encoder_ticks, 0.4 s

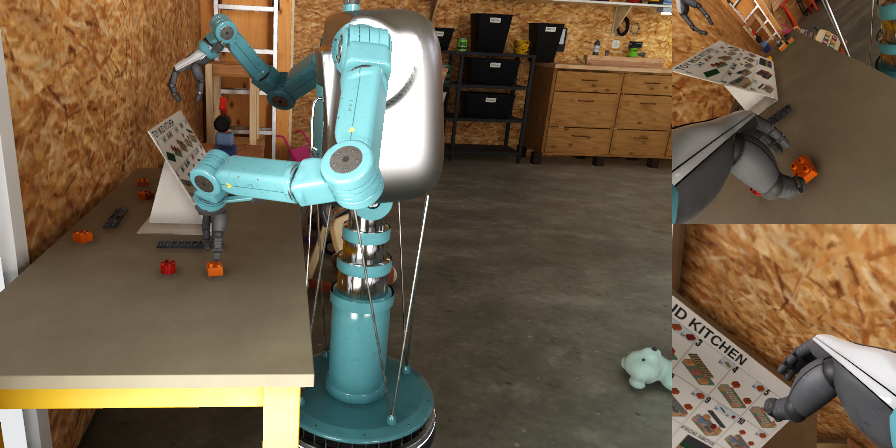R joints 46 48 -14 119 45 -103 34, 500 -330 1037, 0 -1 -100, 100 -9 0, 40, tips 15 19 124, 21 74 125, 4 74 125. L joints 11 51 -25 110 75 -62 -52, 366 236 775, 0 0 -100, -25 97 0, 48, tips 15 -15 124, 21 -78 126, 4 -78 125. Torso joints 300. Base. Camera 234 1419 1223, -10 -95 -31, -99 9 5
2573,2589,1889,3406,2558,872,2436,40,15,19,124,21,74,125,4,74,125,2178,2628,1759,3297,2905,1341,1459,48,15,-15,124,21,-78,126,4,-78,125,300,0,0,2048

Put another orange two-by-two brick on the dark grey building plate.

2569,2590,1893,3408,2559,875,2436,40,15,18,124,21,74,125,4,74,125,2174,2617,1751,3278,2899,1352,1442,48,15,-15,125,21,-78,126,4,-78,125,300,0,0,2048
